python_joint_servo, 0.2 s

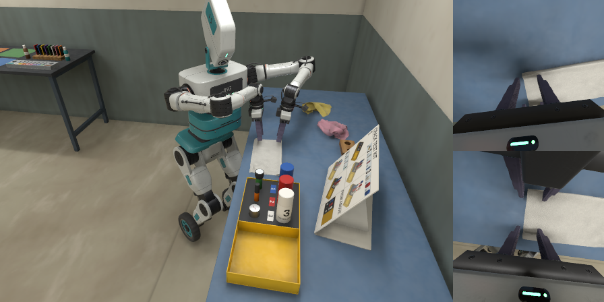R joints 102 -4 -94 109 -87 79 -107, 285 108 34, 11 9 -99, 64 -77 0, 46. L joints 106 50 -104 120 -74 81 108, 359 172 33, -10 -9 -99, 65 -76 0, 47. Torso joints 280. Base. Camera 1243 -895 888, -64 52 -57, 64 77 -1
right.servo_j([1.788, -0.073, -1.633, 1.903, -1.526, 1.385, -1.861])
right.gripper.move(0.046)
left.servo_j([1.854, 0.872, -1.813, 2.094, -1.292, 1.416, 1.877])
left.gripper.move(0.047)
torso.move(0.280)
base.move(0.000, 0.000, 0.000)

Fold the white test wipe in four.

right.servo_j([1.786, -0.072, -1.636, 1.905, -1.530, 1.383, -1.860])
left.servo_j([1.853, 0.872, -1.813, 2.094, -1.295, 1.414, 1.877])
